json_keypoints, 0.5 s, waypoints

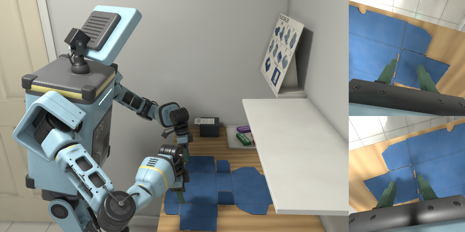R 412 -113 69, 15 14 -98, 1 99 14, 50. L 416 174 67, 15 -14 -98, -1 99 -14, 50. Base. Camera 501 -1133 865, -9 91 -41, 100 9 -4
{"right": {"points": [394.1, -130.3, 185.9, 412.2, -148.0, 63.5, 412.7, -78.7, 73.6]}, "left": {"points": [398.2, 190.4, 184.1, 415.9, 208.4, 61.8, 416.5, 139.6, 71.5]}, "base": [0.0, 0.0, 0.000]}

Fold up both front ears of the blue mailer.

{"right": {"points": [361.4, -148.1, 134.1, 376.8, -170.7, 12.1, 377.6, -101.1, 19.4]}, "left": {"points": [364.8, 209.7, 131.7, 381.1, 232.4, 10.0, 381.5, 163.2, 17.0]}, "base": [-0.3, 0.3, 0.000]}
